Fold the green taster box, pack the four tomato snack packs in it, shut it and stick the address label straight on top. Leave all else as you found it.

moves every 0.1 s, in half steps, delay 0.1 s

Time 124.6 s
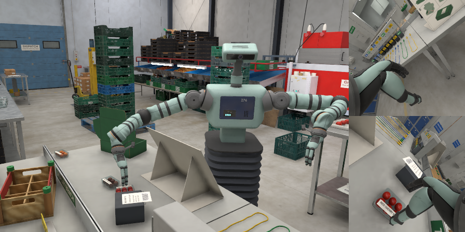C513 R441641535500600500532500405077t513494604i518584605m503584605e454590624 L653619540502600500562499579058t513496605i518425605m504426605e719567610

hold
R502526506
R504556506
R502566504
R502560502
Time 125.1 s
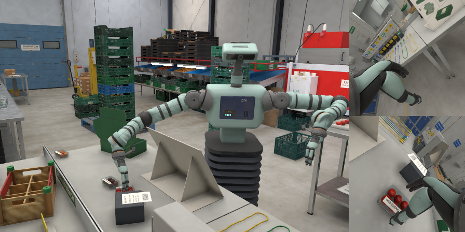C513 R441651535500600500532500405077t513494604i518584605m503584605e457596624 L653619540502600500562499579058t513496605i518425605m504426605e719567610

R502536502
hold
hold
hold
hold
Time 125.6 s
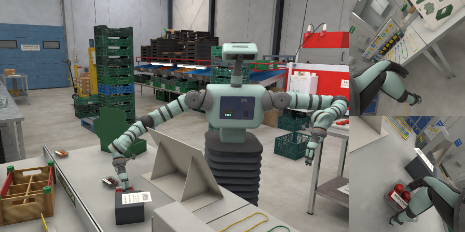C513 R441656535500600500532500405077t513494604i518584605m503584605e458598623 L653619540502600500562499579058t513496605i518425605m504426605e719567610

hold
Rt500506500i500495500m500494500
Rt500512500i500489500m500489500
Rt500512500i500489500m500488500
Rt500511500i500489500m500488500
Rt500512500i500489500m500488500
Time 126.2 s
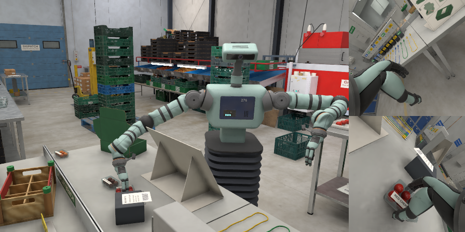C513 R441656535500600500532500405054t513506604i518573606m503573605e458598623 L653619540502600500562499579058t513496605i518425605m504426605e719567610

Rt500502500i500496500m500494500
Rt500506500i500501500m500501500
Rt500511499i500499499m500501499
Rt500515499i500497500m500500499
Rt500512499i500494500m501497499
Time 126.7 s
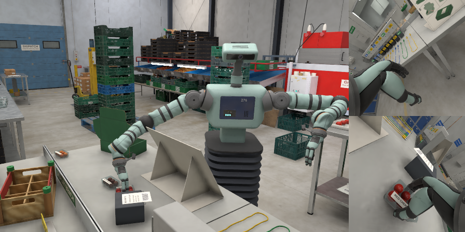C513 R441656535500600500532500405051t513509604i518572605m503572605e458598623 L653619540502600500562499579058t513496605i518425605m504426605e719567610

R502490502i500491500m501494499
R502478502m500493499
R502454506
R503420516500502500500t501511499
R503398524500504500500
